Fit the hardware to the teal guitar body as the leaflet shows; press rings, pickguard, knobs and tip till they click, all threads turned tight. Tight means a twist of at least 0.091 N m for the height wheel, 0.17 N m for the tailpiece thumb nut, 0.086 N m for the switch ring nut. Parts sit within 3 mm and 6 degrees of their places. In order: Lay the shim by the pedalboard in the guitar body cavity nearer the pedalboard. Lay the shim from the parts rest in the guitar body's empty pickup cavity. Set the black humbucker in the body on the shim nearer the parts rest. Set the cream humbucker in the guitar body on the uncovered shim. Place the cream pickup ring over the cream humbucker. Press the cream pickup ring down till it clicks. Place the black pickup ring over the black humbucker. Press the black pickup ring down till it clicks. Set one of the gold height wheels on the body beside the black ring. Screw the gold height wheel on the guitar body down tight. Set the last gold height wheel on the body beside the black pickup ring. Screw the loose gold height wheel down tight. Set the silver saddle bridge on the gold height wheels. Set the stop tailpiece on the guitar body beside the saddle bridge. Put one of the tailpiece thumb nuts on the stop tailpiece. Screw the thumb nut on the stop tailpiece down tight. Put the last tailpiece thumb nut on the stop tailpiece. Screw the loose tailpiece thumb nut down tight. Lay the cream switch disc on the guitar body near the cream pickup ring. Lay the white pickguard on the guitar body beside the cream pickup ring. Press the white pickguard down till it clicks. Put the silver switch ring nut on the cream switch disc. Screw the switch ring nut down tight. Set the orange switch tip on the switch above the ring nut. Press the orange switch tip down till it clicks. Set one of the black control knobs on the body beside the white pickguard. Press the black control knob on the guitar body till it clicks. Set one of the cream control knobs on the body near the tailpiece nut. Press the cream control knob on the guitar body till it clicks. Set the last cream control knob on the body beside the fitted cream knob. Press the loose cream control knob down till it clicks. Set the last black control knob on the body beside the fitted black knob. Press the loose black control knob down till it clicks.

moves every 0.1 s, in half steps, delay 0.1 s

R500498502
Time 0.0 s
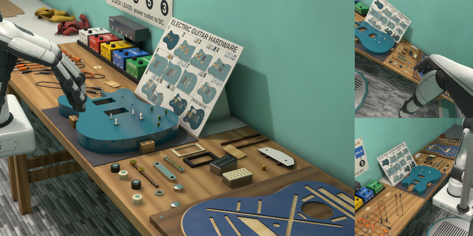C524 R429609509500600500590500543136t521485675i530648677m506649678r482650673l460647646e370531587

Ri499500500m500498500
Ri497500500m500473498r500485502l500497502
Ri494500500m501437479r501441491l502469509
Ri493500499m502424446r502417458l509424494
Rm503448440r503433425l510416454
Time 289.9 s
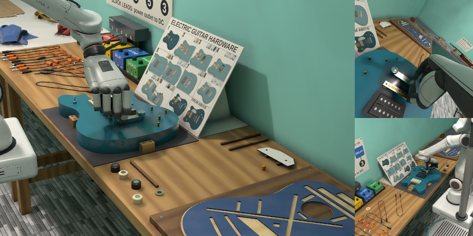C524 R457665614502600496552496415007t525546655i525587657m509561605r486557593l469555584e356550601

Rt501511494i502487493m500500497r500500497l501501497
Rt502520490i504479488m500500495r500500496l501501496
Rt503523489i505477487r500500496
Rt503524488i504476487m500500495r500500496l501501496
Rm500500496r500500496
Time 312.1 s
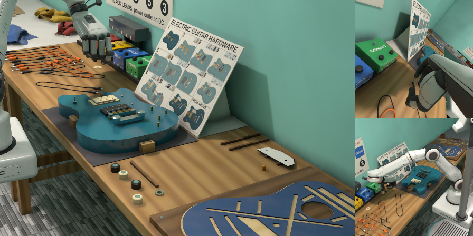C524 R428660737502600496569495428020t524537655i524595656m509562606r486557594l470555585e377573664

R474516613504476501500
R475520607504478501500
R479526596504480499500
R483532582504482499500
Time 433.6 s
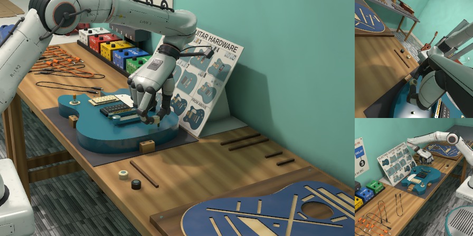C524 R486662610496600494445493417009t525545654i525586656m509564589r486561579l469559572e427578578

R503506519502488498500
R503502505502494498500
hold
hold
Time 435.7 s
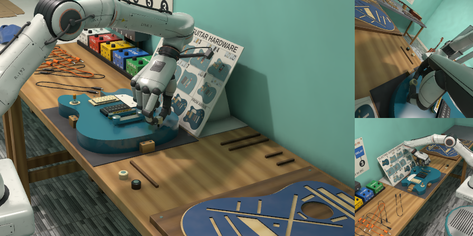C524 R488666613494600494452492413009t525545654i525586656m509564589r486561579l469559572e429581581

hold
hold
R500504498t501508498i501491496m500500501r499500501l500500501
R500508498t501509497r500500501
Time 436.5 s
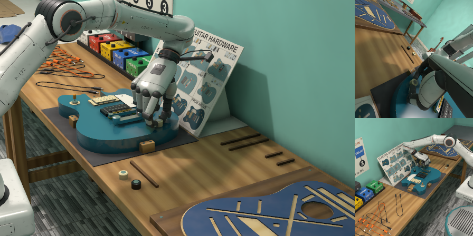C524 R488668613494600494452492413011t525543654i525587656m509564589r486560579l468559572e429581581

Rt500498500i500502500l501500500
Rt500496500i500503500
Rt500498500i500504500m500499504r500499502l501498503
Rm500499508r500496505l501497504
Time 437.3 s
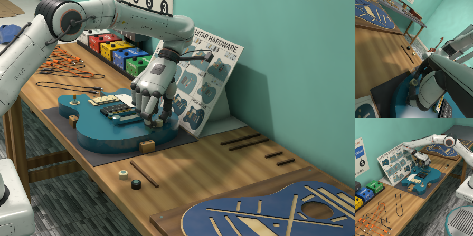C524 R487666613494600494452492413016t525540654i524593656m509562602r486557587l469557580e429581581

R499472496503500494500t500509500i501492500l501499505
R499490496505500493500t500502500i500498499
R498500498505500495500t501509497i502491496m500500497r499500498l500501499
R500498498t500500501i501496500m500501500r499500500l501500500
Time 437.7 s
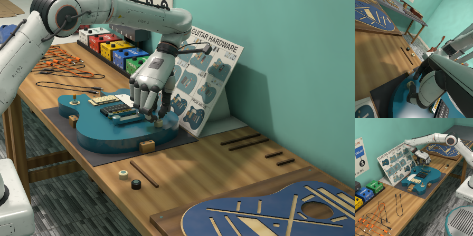C524 R488663613498600497452496412006t525547654i525587655m509561604r486557593l470556584e426578579

Rt500501501i500497502r500500501l500500501
Rt499500501i499498502
Rt500503500i500497500
Rt500504500l501500500
Rt500503499i500496499r500500499l501500499
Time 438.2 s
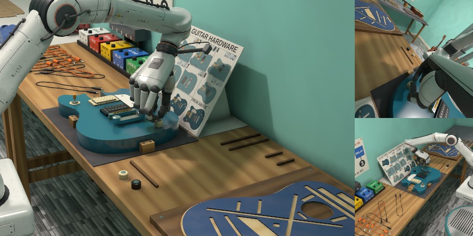C524 R488663613498600497452496412001t525550654i526582657m509562605r486557594l469556585e426577578

Rt501508496i502491495m500500496r500500496l501500496
Rt500499500i500499500m499500501r500499500l501500500
Rt500504499i500496499m500500499r500500499l500500499
Rt499498503i499504503m500500503r500500502l500500502
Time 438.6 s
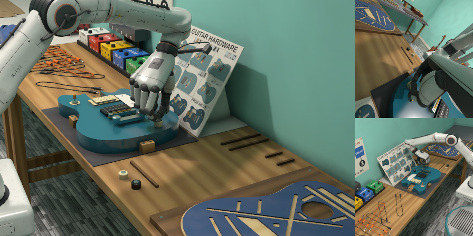C524 R488663613498600497452496412000t525554653i527577655m509562604r486557592l470556583e426577578

hold
Rt500498501
Rt500499500
hold
R498504498
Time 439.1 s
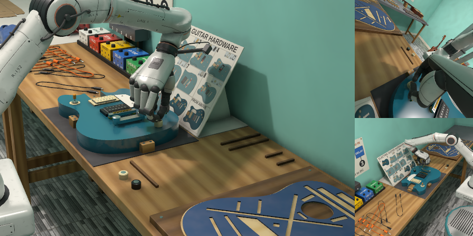C524 R488663613498600497452496412000t524553654i526580657m509562606r486557594l470556584e426577578

R498510498
R498512498
R500514498
R500520498i499501501
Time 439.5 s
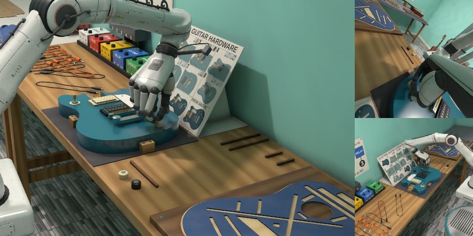C524 R488664613499600497452497412000t524553654i526580656m509562606r486557594l470556584e426578579

R498524498
R498528498t500499501
R498530498t501503500i501497500m500500498r500500498l500500498
R498532498t501508498i501492498m500499495r500500496l501500496
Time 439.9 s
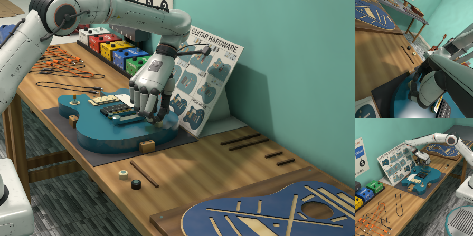C524 R488665613500600497452497413000t524553652i526580654m509562606r486557594l470556584e426577579

R498534498t502514495i502487495r500500496
R498534498t503517494i502486494m500500495r500500496l501501496
R497532493t502514496i501492497m500500495r500500496l501501496
R497532493t502511498i501493499r500500496
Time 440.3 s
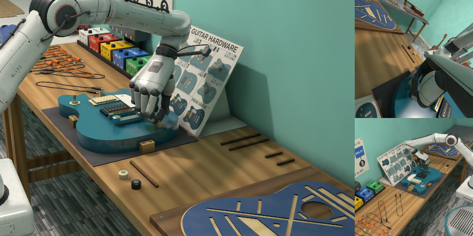C524 R488666614500600497452498412000t524557649i528573650m509562599r486557588l470556579e427578579

Rt502510499i501494500m500500496r500501496l500501497
Rt502509499i501495500m500500496r499501496l500501497
Rt502508499m500500496r499501496l500501497
R497530493t502507500i500497501m500501496r499501497l500501497
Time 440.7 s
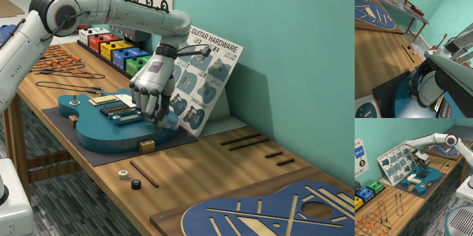C524 R488666614500600497452498412000t524557649i528573650m509562594r486557583l470558575e427578579

R497520493r500502498l500501498
R497506493m500502498
R497488493t502506500i500498501m500502498r500502499l500501499
R497472491t501506500
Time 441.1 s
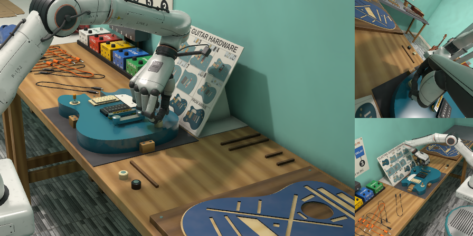C524 R488665614499600497452497412000t524557651i527574652m510563590r486559580l469559573e427578579

R495468485500496500500t500499500i499503501m500500503r499500502l501499502
R488476474500494500500t500489503i498512502m500499505r500499505l502497507
R480486454500488500500t500482503i497518503m499498513r500498511l501497508
R473490432500484500500i498515502m499499507r500498509
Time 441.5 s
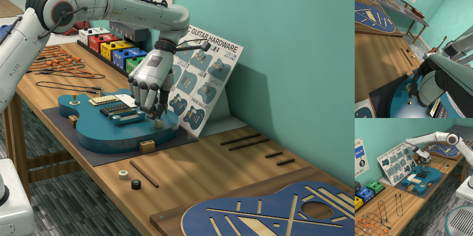C524 R486660609499600497455497411000t524551654i526582655m509563593r486559584l470557577e422572574

R466492417498480502500t500491501r500499507
R461494408498478502500t500497500m500500503l500500502
R460498408498478502500m500499506r500500502l500500502
R459500401496476499500m500500503l500500503
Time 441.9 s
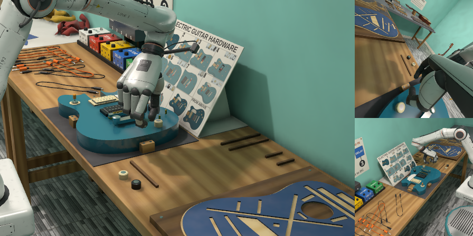C524 R479659592499600497470497405017t524539655i524594656m509562602r486557593l469556582e410560562

R457504397496474499500m500500503
R456510395496474501500
R457522399496474501500l501499501
R463532412496478501500
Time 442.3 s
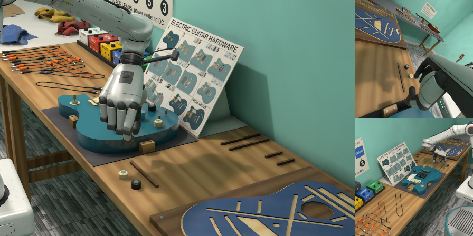C524 R470661570499600496489496401017t524539655i524594656m509562605r486557594l469556584e395552547

R473544436496482501500
R485550461496488499500
R493542481496492499500
R497526493
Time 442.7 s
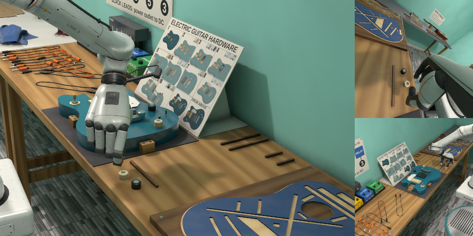C524 R465671558500600495501495400017t524539655i524594656m509562606r486557594l470555585e391551544

R500512498498498500500
hold
hold
hold
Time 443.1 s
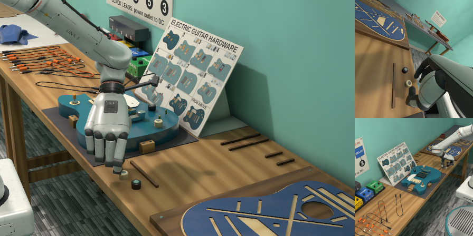C524 R465673558500600494502494400017t524539655i524594656m509562606r486557594l470555585e392551545

hold
hold
R500500502
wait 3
R500502498
R503506496
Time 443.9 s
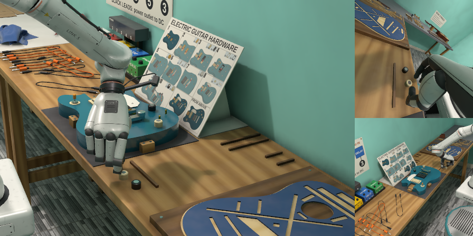C524 R465674558500600494502494400017t524539655i524594656m509562606r486557594l470555585e392551545

R505508495
R503510496
R502510498
R502510498
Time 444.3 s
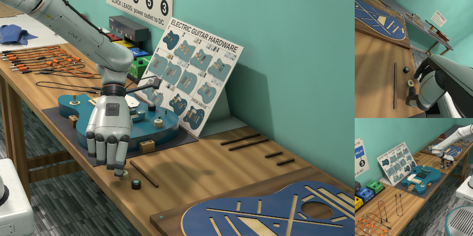C524 R466676557500600494502494400017t524539655i524594656m509562606r486557594l470555585e394551546

R502510498
R502512498
R502510498
R502510500
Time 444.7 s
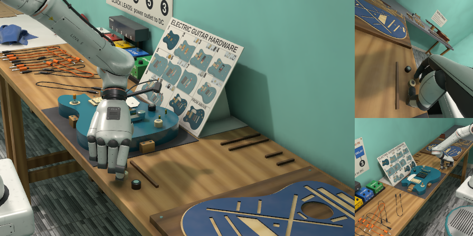C524 R467678557500600494502494400017t524539655i524594656m509562606r486557594l470555585e396552547

R502510500
R500510498
R500510498
R498510500
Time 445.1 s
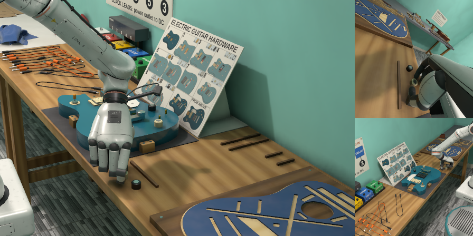C524 R467681557500600494502494400017t524539654i524594656m509562606r486557594l470555585e397552548

R498498498
hold
hold
R500500500
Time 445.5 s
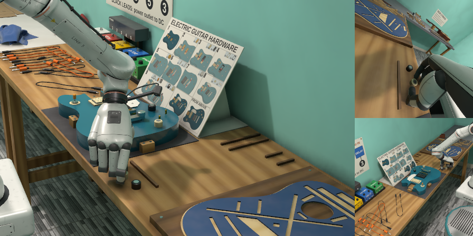C524 R467680557500600494502494400017t524539655i524594656m509562606r486557594l470555585e397552548

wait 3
R500498500t500502500i500497500
Rt500505500i500495500
hold
Ri501495500
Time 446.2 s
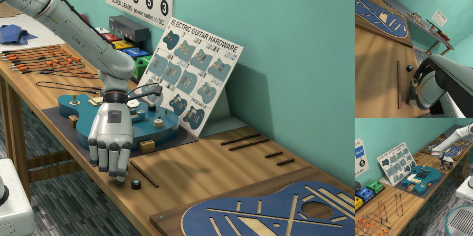C524 R467680558500600494502494400012t524543655i524591657m509562606r486557594l470555585e397552548

Rt500502500i501495500
Ri501495500
Rt500499499i500499499
Rt500501498i500497498m500500497r500500497l500501498
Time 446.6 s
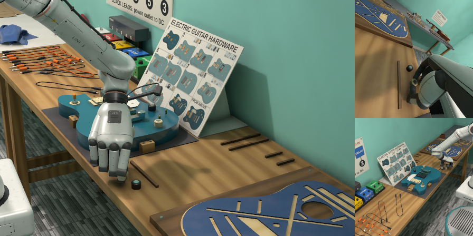C524 R467680558500600494502494400009t524544655i525587657m509562606r486557594l470555585e397552548

Rt501505497i501495497m500499495r500500496l501500496
Rr500500496l501501496
Rt501507498i501494498m500500495r500500496l501501496
Rm500500495r500500496l501501496
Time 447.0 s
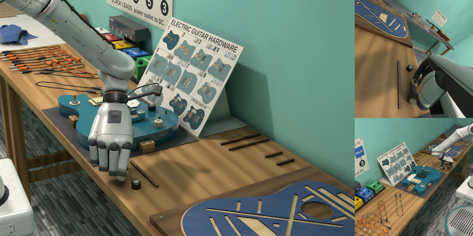C524 R467680558500600494502494400007t525544653i526586656m509561601r486557590l470556581e397552548

Rm500500496r500501496
Rm500500496r500501496l500501497
Rm500500496r500501496l500501497
Rm500500496r499501496l500501497
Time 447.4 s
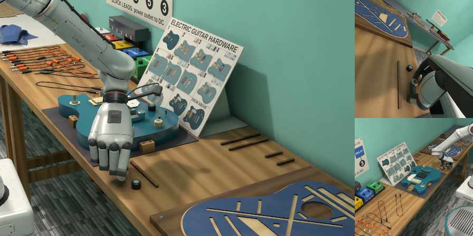C524 R467680558500600494502494400007t525545654i526586656m509561595r486558584l470557576e397552548

R500492498m500501496r499501497l500501497
R500486498
R498480500m500502498r500502498l500501498
R498476500
